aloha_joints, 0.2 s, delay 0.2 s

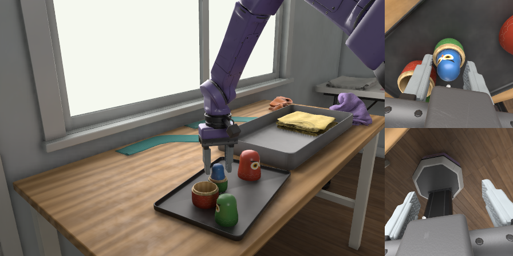R joints 152 45 45 125 -27 -88 83, 388 -172 291, 0 0 -100, 0 -100 0, 94. L joints 128 5 -7 95 14 -38 -12, 520 311 67, 0 0 -100, -17 -98 0, 48. Torso joints 732. Base. Camera -165 623 418, 90 -32 -30, -34 -94 -2
[2.229, 0.080, -0.115, 1.653, 0.250, -0.667, -0.202, 0.51, 2.656, 0.779, 0.781, 2.174, -0.475, -1.542, 1.453, 1.00, 0.732, 0.000, 0.000, 0.000]

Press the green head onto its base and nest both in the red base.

[2.299, 0.080, -0.124, 1.701, 0.251, -0.691, -0.198, 0.51, 2.657, 0.780, 0.781, 2.175, -0.475, -1.542, 1.453, 1.00, 0.732, 0.000, 0.000, 0.000]
